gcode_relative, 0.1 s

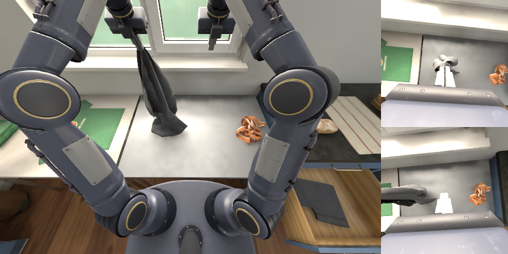R 577 -79 888, 42 0 -91, 0 -100 0, 0. L 578 195 888, 43 0 -90, 0 -100 0, 2. Base. Head 0 55. Camera 46 0 1111, 57 0 -82, 0 -100 0

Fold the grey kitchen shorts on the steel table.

T1 G91 G1 X0.0 Y0.0 Z0.0 A0.0 B0.0 C0.0 S0.4
T2 G91 G1 X0.0 Y0.0 Z0.0 A0.0 B0.0 C0.0 S0.0
